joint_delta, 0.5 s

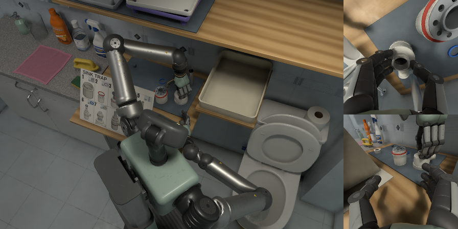R joints 57 15 -96 132 4 -46 146, 287 258 84, 23 95 -22, 97 -24 0, 92, tips 0 -55 145, 23 54 147, 0 54 147, -23 54 147. L joints -15 128 15 123 -64 28 49, 418 386 83, 1 0 -100, 2 100 0, 37, tips 0 28 146, 23 -25 147, 0 -26 147, -23 -25 147. Torso joints 594. Base. Camera -128 -430 1339, 28 48 -83, 83 -56 -4

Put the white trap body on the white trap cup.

R500500500500500500500501t500500499i500500500m500500500r500500500 L500500500500500500499484t500490497i500504498m500507497r500504498 B500500500
